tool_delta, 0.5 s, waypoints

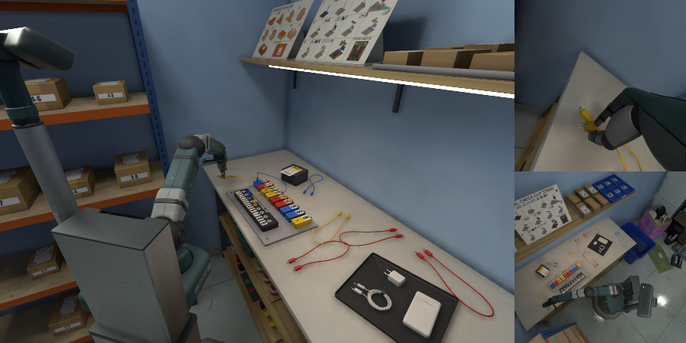R -215 684 1331, 9 100 -1, 0 1 100, 4, tips 14 33 124, 16 59 126, 7 45 62. Base. Camera 742, -1 45 89, 100 3 0

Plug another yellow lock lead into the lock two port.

R519451537500500499496t502514496i502484495m500500500 B500500500
